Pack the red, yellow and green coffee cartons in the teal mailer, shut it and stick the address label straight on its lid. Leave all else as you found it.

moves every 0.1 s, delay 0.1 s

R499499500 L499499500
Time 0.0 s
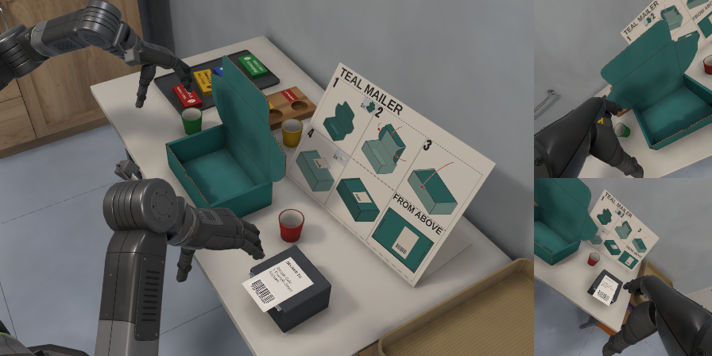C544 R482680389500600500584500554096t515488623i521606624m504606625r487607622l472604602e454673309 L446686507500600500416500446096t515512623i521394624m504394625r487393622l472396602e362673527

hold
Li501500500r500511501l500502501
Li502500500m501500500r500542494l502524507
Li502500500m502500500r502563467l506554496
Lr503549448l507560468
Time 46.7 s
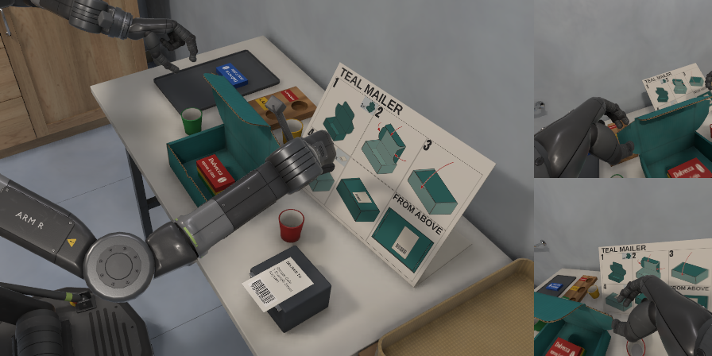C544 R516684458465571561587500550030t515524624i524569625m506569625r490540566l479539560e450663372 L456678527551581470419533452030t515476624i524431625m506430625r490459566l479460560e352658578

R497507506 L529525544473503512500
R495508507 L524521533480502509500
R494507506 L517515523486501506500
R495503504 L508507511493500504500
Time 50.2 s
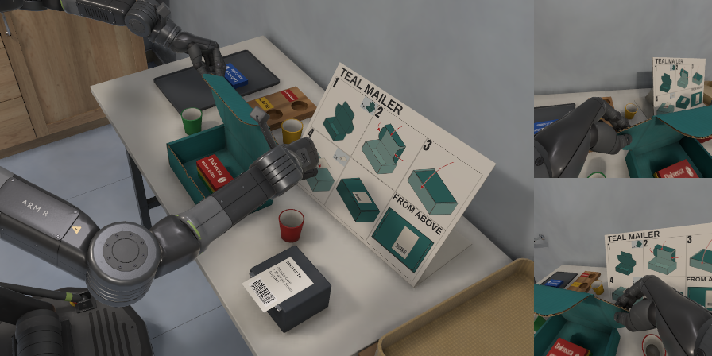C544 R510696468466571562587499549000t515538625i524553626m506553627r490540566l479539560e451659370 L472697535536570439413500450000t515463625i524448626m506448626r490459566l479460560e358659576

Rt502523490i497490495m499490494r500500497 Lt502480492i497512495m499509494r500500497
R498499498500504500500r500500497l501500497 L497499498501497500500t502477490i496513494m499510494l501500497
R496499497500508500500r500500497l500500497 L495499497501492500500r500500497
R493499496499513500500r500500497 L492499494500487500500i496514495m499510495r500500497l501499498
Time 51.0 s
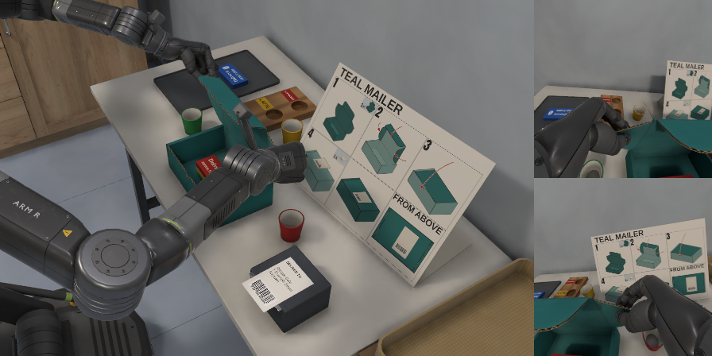C544 R507697467484571568597500523000t514540624i523551625m505554626r490540559l479540554e449655361 L469697533552571452432501427000t514461624i522450625m505448625r490460559l479460554e356667573

R488499500500520500500 L493500490500480500500
R487499501500521500500 L494499487499480500500r500499498l500499498
R487499503501521500500m500487493r500501499l500501498 L494499485499480500500
R486499505501521500500 L495499483500480500500m496514492r499499499
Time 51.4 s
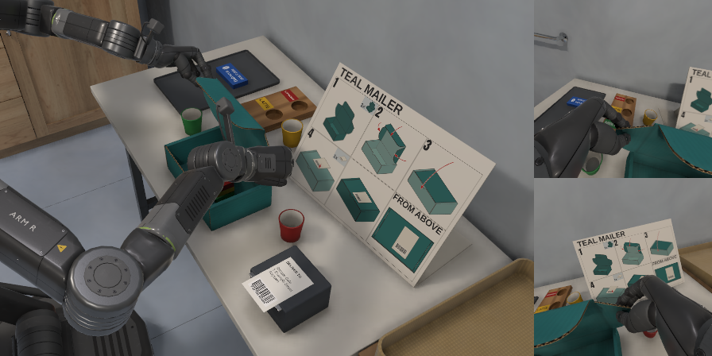C544 R504697466501571570600499500000t513541624i523551625m505555626r490541558l479541552e446660360 L467697531562571466451500413000t514461624i525451625m509447626r490459557l478459552e358673569

R484499508501520500500 L497499482500480500500e526520475
R482497515502515501500t505519492m499486493r499501499e510496517 L499499483500484499500
R484497516502510501500e523464515 L500500486500489500500t507478491r500499499l500499499
R491498507500508500500i497487494m498490494r499501499e529440511 L500500489500492500500
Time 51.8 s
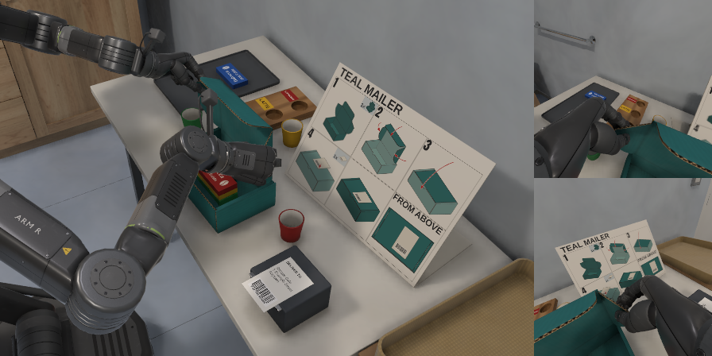C544 R500696468519570569597500474000t518539624i524555626m509552625r490542556l478542551e448661365 L465696527569570484476501403000t513460624i525450626m505447626r490458556l478459551e367681560

R493501502500508501500e524443513 L500500490499493500500
R493501501500507501500e519452518 L500501490499494500500
R491500504500508500500t500521491m498492496e516462523 L500501488500493500500
R487500507500511499500e514472530 L500502483501489499500t507478491i495513495
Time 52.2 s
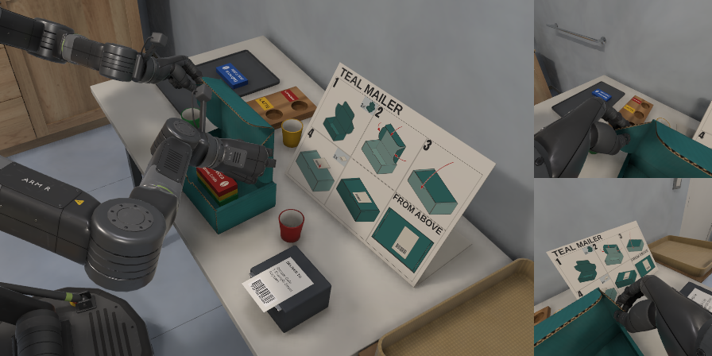C544 R499697468526570567593499464000t517539624i525555625m506551624r489543556l478542551e454646369 L465696526571570489485500401000t514460624i525450626m505447626r490457556l478458551e370683556

R481502511501514499500e513478540 L500503478501486497500
R477505512503511496500i496487495m500493497e513463552 L498506476502489495500i494515494m500513493
R475508510504507494500e510451563 L496509475504493493500m500510494
R475512506505503492500e503442577 L492512478505497491500m500506496e499516482
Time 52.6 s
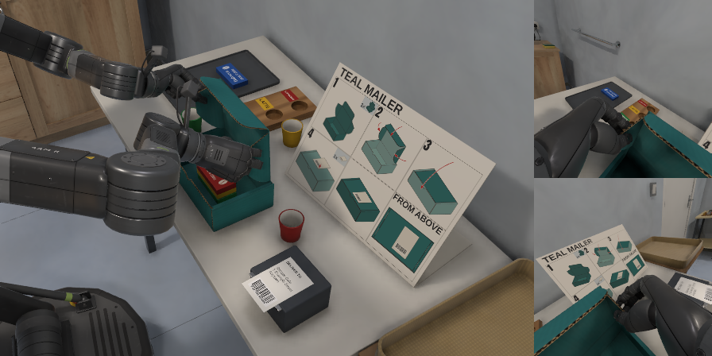C544 R493698470542565563585496448000t518540624i523557626m505552625r489543556l478542551e460629388 L464698519576565505504504400000t518463625i527447626m505452623r490457556l478458551e377688546

R479513503505500492500e496453578 L490515480506500490500e490521484
R485512501503499494500m500490495e493474557 L490516483505502491500t501476489i491519492m501505497e486522487
R492506503501498497500e495492530 L495511487503503495500
L500506490t499476490m500505498
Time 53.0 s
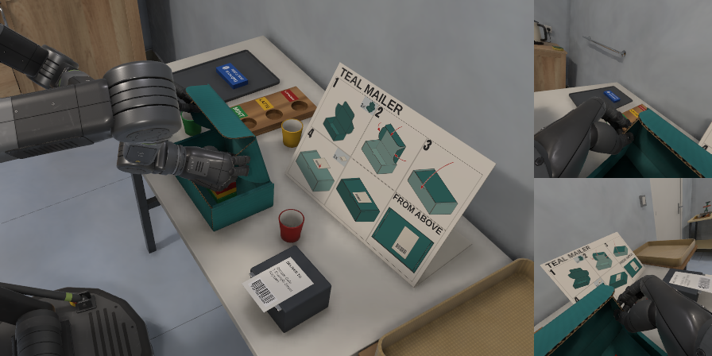C544 R488701469550557565583490445000t519541624i523559627m505553626r489543556l478542551e459617407 L460701516583555512508510401000t520462625i529446627m506451623r490457556l478458551e373694541

hold
Lt497477490i490521491m499505498
Rt499517493i498485495m501491495
R499500504498496504500t500507497i500494498m500496498 L502501497499506503500
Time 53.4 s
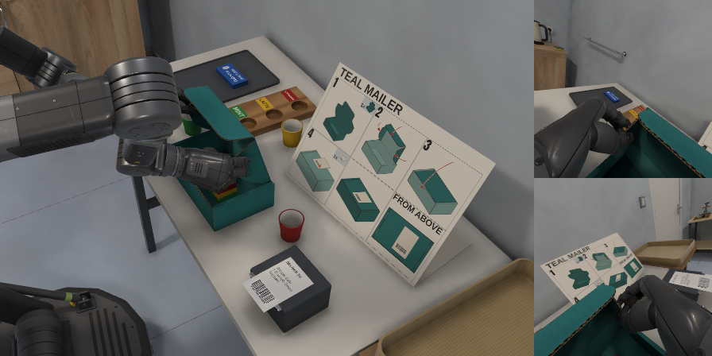C544 R488701469550557565583490445000t519541624i523559627m505553626r489543556l478542551e459617409 L460702515583554513508511401000t520461624i526445627m506450624r490457556l478458551e373695541

R502499501495495507500t500499500i500501500m499500500e500491487 L500498503499508505500t497478491i493520492
R506497497492494511500m499501500e500486474 L499496508500512506500
R510497493490493513500t499498500i499501500m500502500e499484468 L499496510501515505500
R512497490490490513500t499498500i499500499m500503500e498486463 L499497510501514503500t498476490i490518492
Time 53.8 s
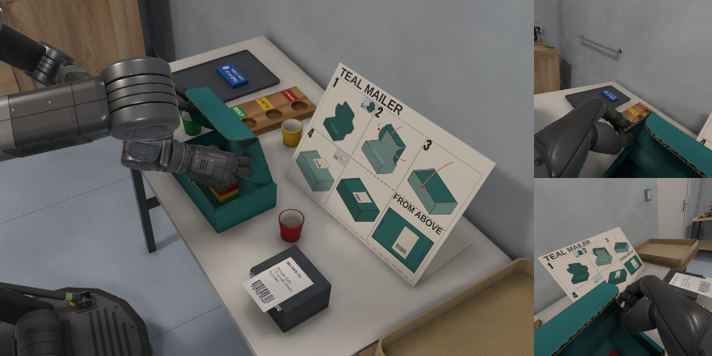C544 R489701467539568563587496450004t519539624i523563627m505554626r489543556l478542551e459613402 L460701518581559503497510401000t519462625i528449626m506451624r490457556l478458551e369692547

R513495489492487510500t499495500i499503499m500505500r500500501e497489459 L498498507501512502500
R509488484495486507500t498489501i500508499m500513500r501498503l500499501e495493450 L498499503501507501500
R505478478498487504500t497488501m501516499r500498506l501498505e491495441
R502467472499490502500i501504499r500499504l500499504e485495433
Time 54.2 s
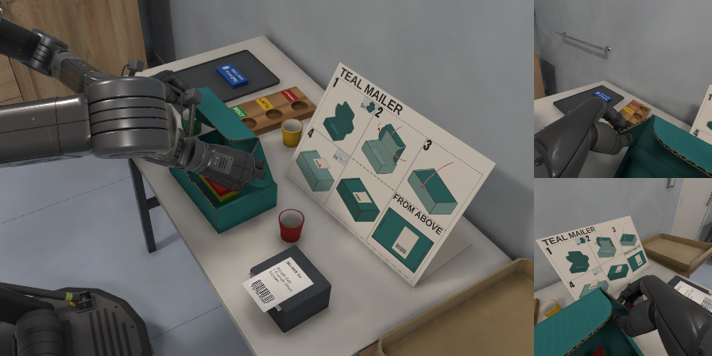C544 R493697462521576562594502466024t517529624i523569626m505567625r490541559l478540552e457609384 L459700520580560495486511402000t518462625i527450626m506450624r490457556l478458551e365689553

R502462468500492501500t498495500m501503500r500500503l501499506e479499430
R504457466500493500500m501498501r500500502e473501430
R507452464501492500500i500499500m501497500r500500502l501499504e467502433
R508450464500492500500r500500502l500500502e464503440
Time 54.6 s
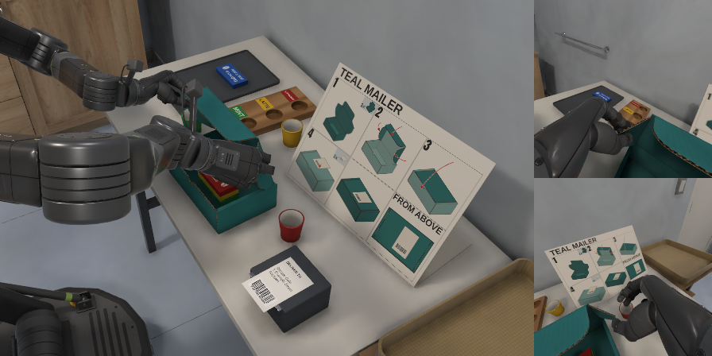C544 R494682449514576564597503476030t515525624i524570625m506570626r490541563l479539558e448609357 L459700520580560496486511402000t518462625i527450626m506450624r490457556l478458551e365689553

R508451465500493500500r500500502l500500501e464507448
R506460472500494499500r500500502e471509462 Lt499476490i492518492m499505498
R505470479500495499500e479509474
R502483489500497500500e488506485 L500500501
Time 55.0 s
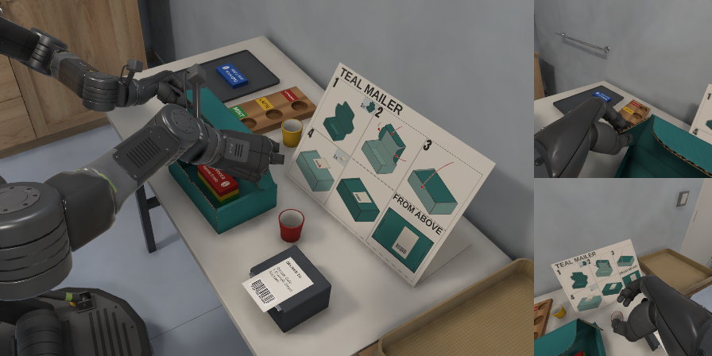C544 R497667438509575565599502483029t515525624i524569625m507569625r490541565l479539559e438611343 L459700519580560495486511402000t517462625i525450626m506449625r490457556l478458551e365689553

R501493496 Li495517493m500506497
hold
R500499501
R499499501
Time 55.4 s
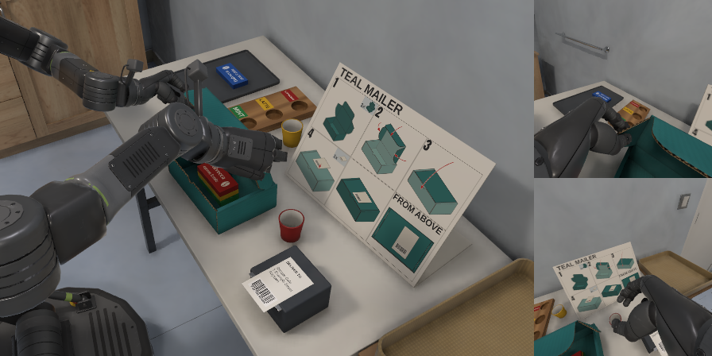C544 R498664436508575565599503485029t515525624i523569625m507569625r490541565l479539559e435613339 L459700519580560496486511402000t516462625i523450626m506449625r490457556l478458551e365689553

hold
hold
R498500504502500501500
R495500508505501504500
R491501515510502508500
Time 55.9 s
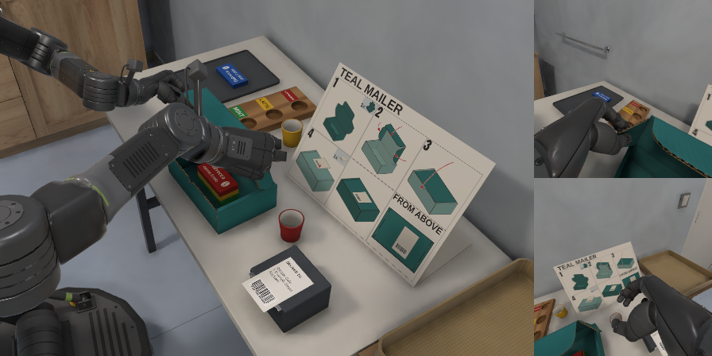C544 R497664437507574566599504485029t515525624i524569625m507569625r490541565l479539559e435613339 L459700519580560496486511402000t516462624i523450626m507449625r490457556l478458551e365689553

R486500521514502513500
R482500528519503518500 Li496516493
R479498532524504523500
R476496537528506528500e509513506
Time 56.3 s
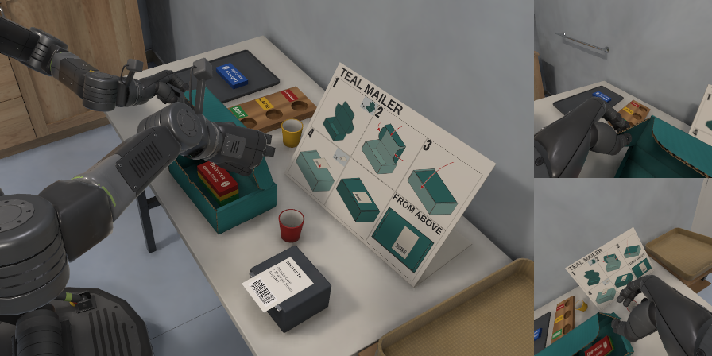C544 R491664446497560580595526484029t515525624i524569625m507569625r490541565l479539559e437614341 L459700519580560496486511402000t516462625i526450626m507449625r490457556l478458551e365689553

R474492538531508532500e509516506
R473489539533509538500e510519507 Lt499476489i492516492
R473485539535510544500e510520507
R476480538537512550500e511523508
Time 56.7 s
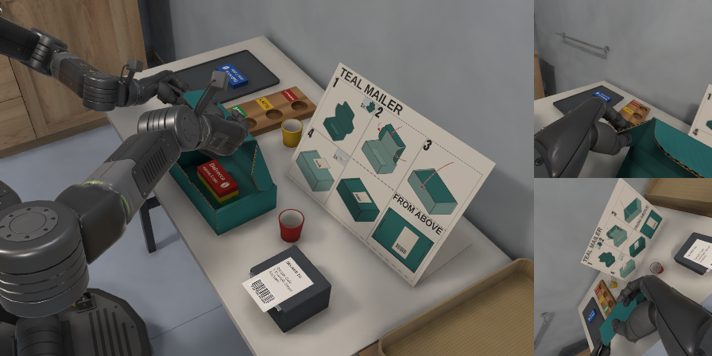C544 R481659461489518598571570495029t515525624i523569625m507569625r490541566l479539559e440620343 L459700519580560495486511402000t515462624i524450626m507448625r490457556l478458551e365689553

R479477535539513556500e510524510 Lt501477490i496516493
R484475530539514561500e508527508
R491475524539513565500e507531509
R498477517539513569500e504534507
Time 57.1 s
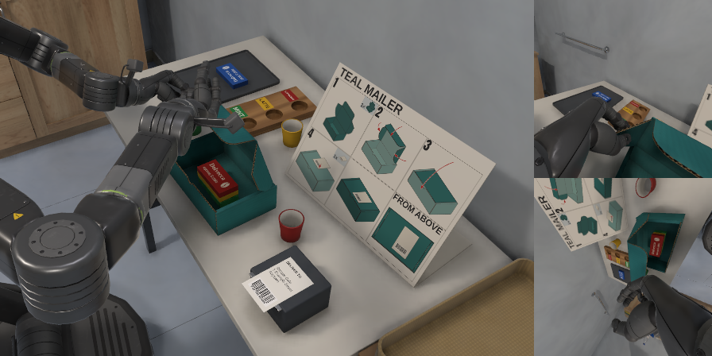C544 R474647474520463591496592538029t515525624i523569625m507569625r490541566l479539559e445632348 L459700519580560495486511402000t515461624i523450626m507448625r490457556l478458551e365689553

R505482510539513572500e502536507
R511486504540513575500e499538505
R516493498540512576500e497539506
R521501493541511577500e493541504
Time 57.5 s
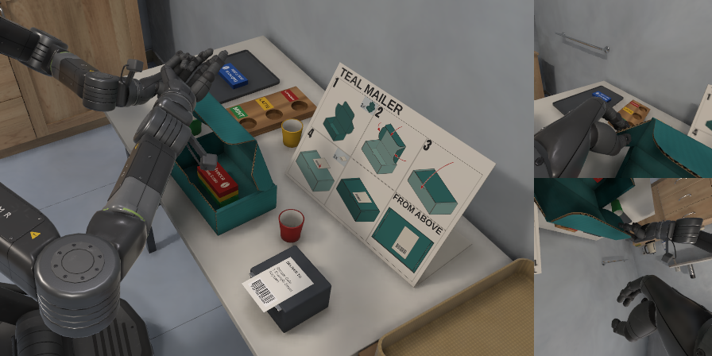C544 R480642475566466567445537574029t515525624i523569625m507569625r490541566l479539559e445641350 L459700519580560495486511402000t515461624i523450626m507448625r490457556l478458551e365689553

R523509488541511576500e490542503
R524518483541511574500e487540502
R523525479541512572500e485538501
R521531477541513568500
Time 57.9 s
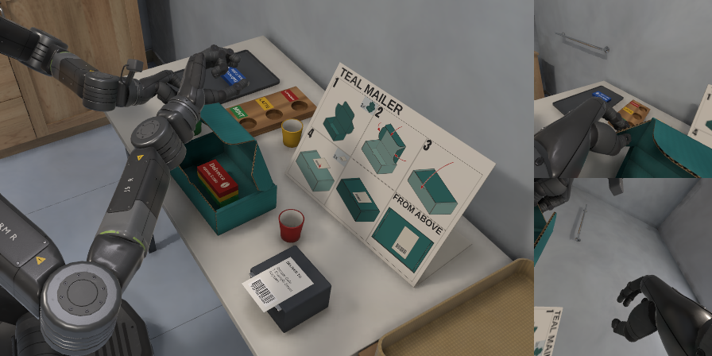C544 R490651469583525549478434572029t515525624i523569625m507569625r490541566l479539559e441659351 L459700519580560495486511402000t515461624i523450626m507448625r490457556l478458551e365689553

R518535475539515564500
R514539474538516560500
R510540474535517556500
R506541474532518550500
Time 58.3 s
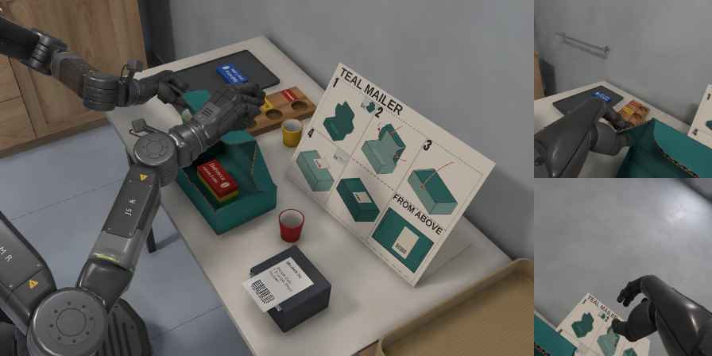C544 R495664460561557556546418534029t515525624i523569625m507569625r490541566l479539559e435668350 L459700519580560495486511402000t515461624i523450626m507448625r490457556l478458551e365689553

R503539476528518545500
R500538477525517540500
R498533480522516534500
R496528482518514528500e483515499
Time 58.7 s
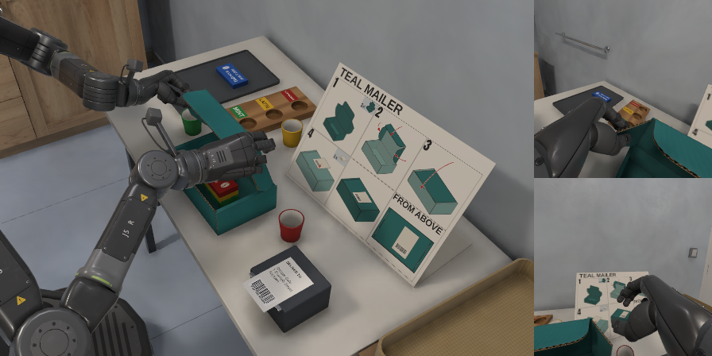C544 R495681450536563569591459489029t515525624i523569625m507569625r490541566l479539559e426678348 L459700519580560495486511402000t515461624i523450626m507448625r490457556l478458551e365689553

R495523485514512523500 Lt502477490i496515493m499509496
R496518489510509517500
R497512493506507512500
R498506497503504507500
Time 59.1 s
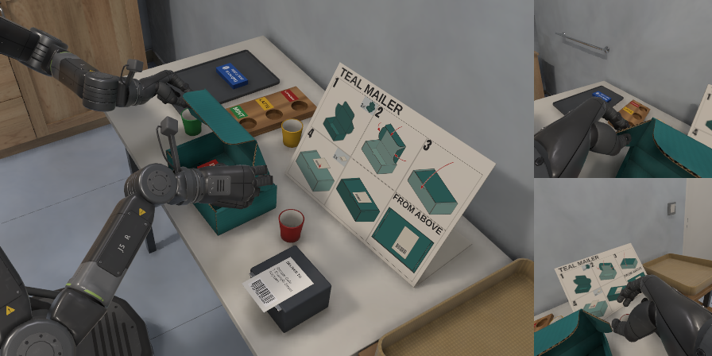C544 R494688446530560574595485474029t515525624i523569625m507569625r490541566l479539559e422681348 L459700519580560495486511402000t515461624i523450626m507448626r490457556l478458551e365689553

R499502499
R499500500500500500500
hold
hold
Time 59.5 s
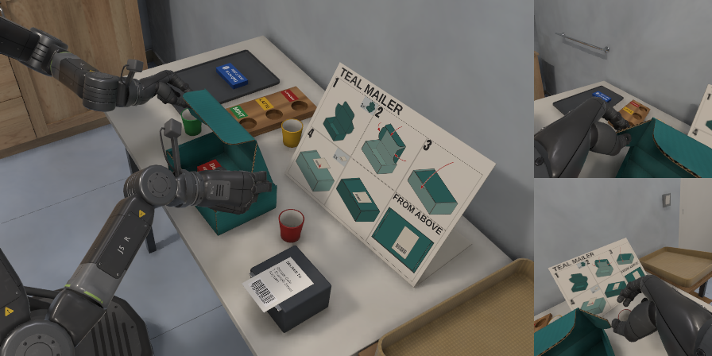C544 R493690445529560574595489471029t515525624i523569625m507569625r490541566l479539559e421682348 L459700519580560496486512402000t515461624i523450626m507448626r490457556l478458551e365689553

hold
R500499501
hold
R501499502
hold
R500499502
hold
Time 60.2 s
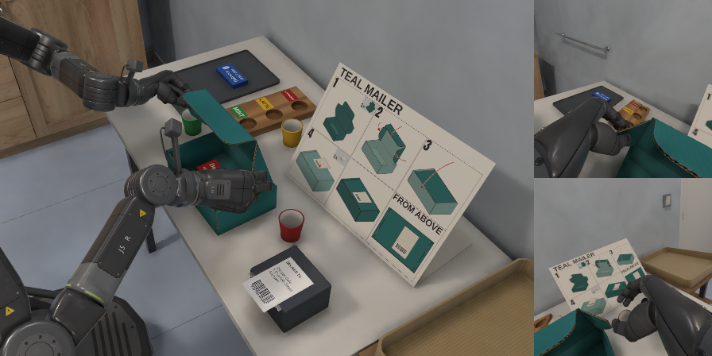C544 R494690446529560574595489471029t515525624i523569625m507569625r490541566l479539559e421682348 L459700519580560496486512402000t515461624i523450626m507448626r490457556l478458551e365689553

hold
R501505510t500502500i500498500m500499500
R502511520500499499500t500505500i500495500m500495500
R503515526500498499500i500495500
R503515525t500505500i500495500m500495500
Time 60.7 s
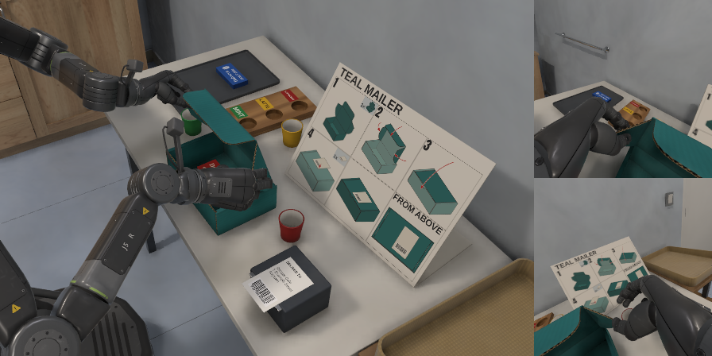C544 R494693450529560574595488472023t515528624i524566625m507566625r490541566l479539559e422684352 L459700519580560496486512402000t515461624i523450626m507448626r490457556l478458551e365689553

R504514521t500504500i500495500m500495500
R505512518t499504500i500495500m500495500
R506511515t499504500i500495500m500495500
R505509513t500504500i500495500m500495500
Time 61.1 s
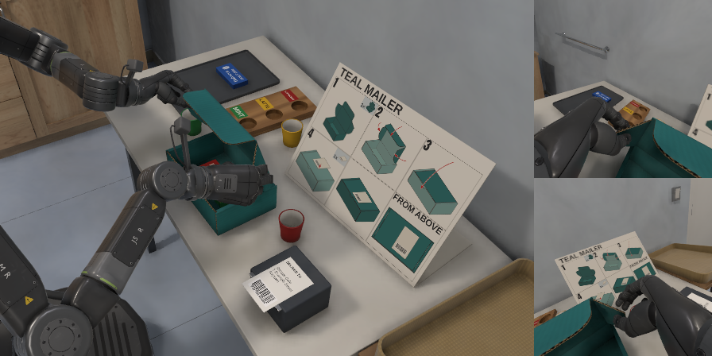C544 R496698458529560575596488473012t515533624i524559626m507560625r490541566l479539559e423690360 L459700519580560495486511402000t515461624i523450626m507448626r490457556l478458551e365689553

R503507509t500505500i500494500m500495500 Lt503477491i496514494m498510495
Rt500505500i500494500m500495500
Rt500505500i500495500m500495500
R499499500t500502500i500498500m500498500
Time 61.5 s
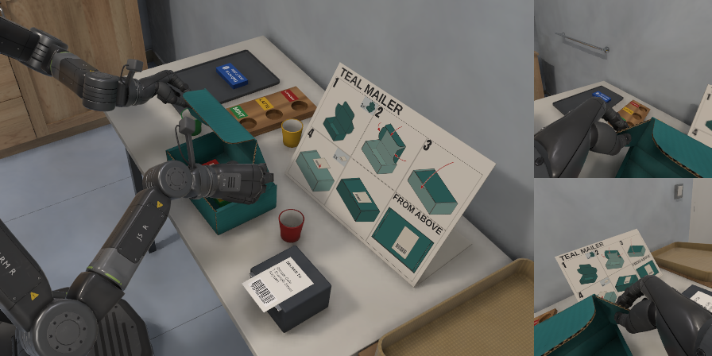C544 R497700461529560575596488473001t515538625i524553626m507554626r490541566l479539559e423692364 L459700519580560495486512402000t515461624i520449626m505448626r490457556l478458551e365689553

Rt501509497i499495498m499497498l500500499
R499500501t502518493i498491496m499493496r500500497l500500497 L499501500
R494501504501503500500t503523490i497489495m499490494l501500497 L499502493500496500500
R489501506501507500500r500500497e492511511 L499502485499492499500
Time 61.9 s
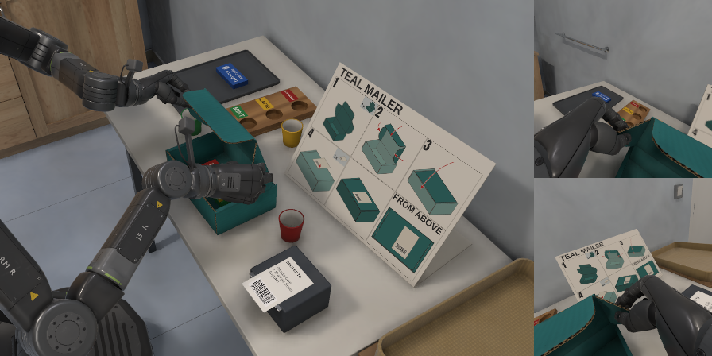C544 R497700461529560575595488473000t515540624i524552626m507553625r490541564l478539557e423692364 L459700519580560496486512402000t515461624i520449626m505448626r490457556l478458551e365689553

R485501510502512501500t502522491i496487495m499489495r500500497l501501498 L500502480499487499500t502477490e516520463
R484501512503514501500i496486494l500500498 L502502479498485498500e515523454
R482503514504513500500i496485494r500500497l500500498 L504504479499486497500e510524452
R482505513505510497500m498491495l500500498 L503507479500490495500t500478491m500508496e503521457
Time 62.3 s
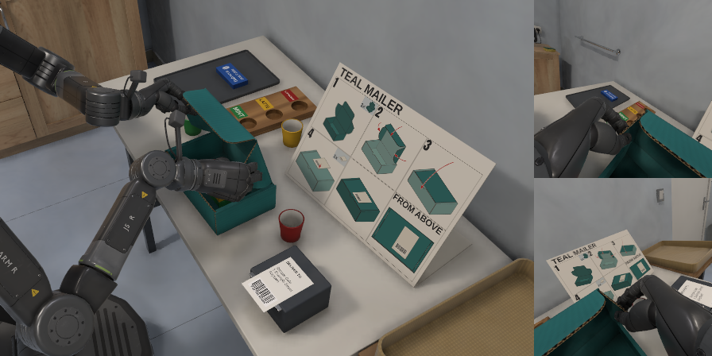C544 R493701463540558571590490457000t516539625i524554626m507552625r490540561l479540555e419697371 L460701513581558509503510401000t516461624i520447626m505450625r490457556l478458551e370695541

R481512508506505493500m498492495r500501497l500501498 L497514481503495492500e489519468
R481518502508500489500 L491521483506499489500e477518478
R482523499509498488500 L489525486507502487500t497479491m500509495e470517484
R485523498508497488500t499522491m499492496r500501498l500501499 L489525488507503488500e470515487
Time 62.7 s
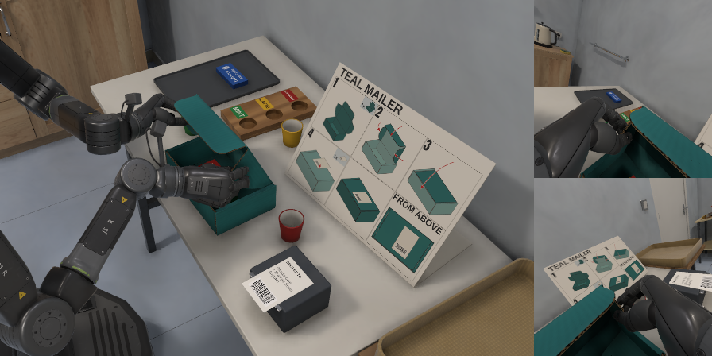C544 R487706463553545572584483448000t517540624i524557627m506552625r490541558l479540552e405705373 L457706508587545521515517403000t517460624i519444627m506448626r490457556l478458551e365704527

R490519498506497491500 L491520494505504491500t496480491e474511492
R495514497503497495500 L493515499503503495500e480506497
R498507499502497498500 L496508501501503498500e487503500
Lt496481492m499511494e494501501
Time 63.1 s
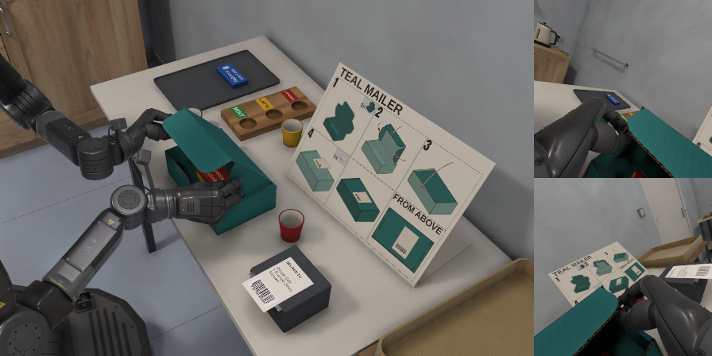C544 R484711461556535575583479448000t517540625i524556627m506551625r490542556l478541552e397706371 L454711507591535522515522403000t516460624i520445627m506448626r490457556l478458551e358707525

Rt498522490r499501500l500501499 Li500520492
R500501502
Lt495480491i500521491
Rt499512496i498491497m500497498 Lt495483493i503518493m500508496
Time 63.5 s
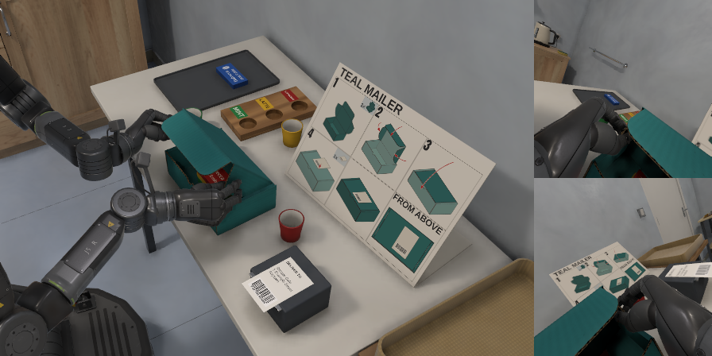C544 R484711460556534575583479448000t517539624i524556627m506551625r490543556l478542551e397706371 L454711507591535521514522403000t516461624i517446626m505448625r490457556l478458551e357707525

R499500502t500501500i500501500m500501500r501500500l500499500 Lt494485494i502516494m500507496
Rt500499500i500501500 Lt491485494i497512496m500503499
R499500501t500498500i500501500m500502500 Lt490484494i495509497m500499501
R499499500t500498500i499501500m500502500 L501499498500502499500t491485495i495510497
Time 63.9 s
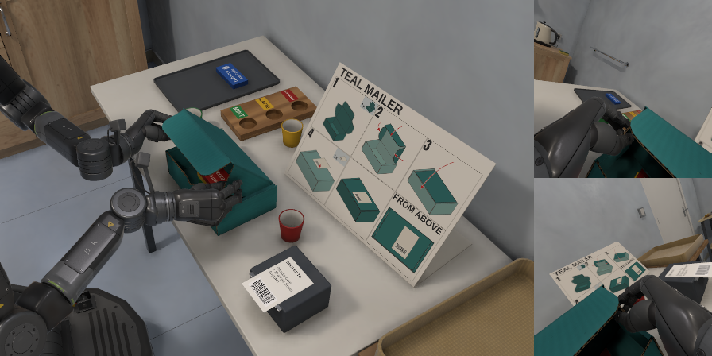C544 R484712460555535576583479449004t517537625i525559628m506553625r491543556l478541551e397706370 L454712507591536522515521403000t519463625i526446627m506451624r490457556l478458551e357708524

R498498498t500497500i499501499m500503500 Lt492486495
R497497496498498501500t499493500i500510499m500508500r500498503l501499503
R496495494495496504500t499488500i500513498m500513501r500497504 Lt492487495i497511496
R494493490490492507500t499484499i499516497m500517500r499498506l501498506
